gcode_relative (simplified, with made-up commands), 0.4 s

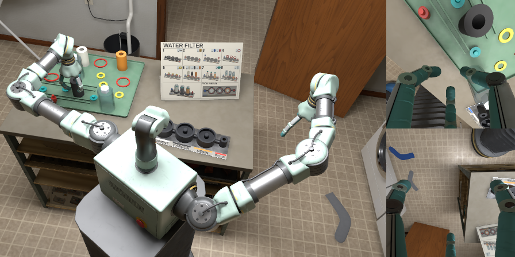R 599 -283 320, 0 0 -100, 0 100 0, 142, tips 0 -82 147, 71 41 147, -71 41 147. L 250 663 161, 1 -2 -100, 91 42 1, 40, tips 0 28 147, 24 -14 147, -24 -14 147. Base. Camera -383 -388 1321, 54 33 -78, 61 -79 9

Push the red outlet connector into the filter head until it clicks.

T2 G91 G1 X-33.4 Y75.2 Z-40.4 A-0.2 B0.5 C0.4 S39.7
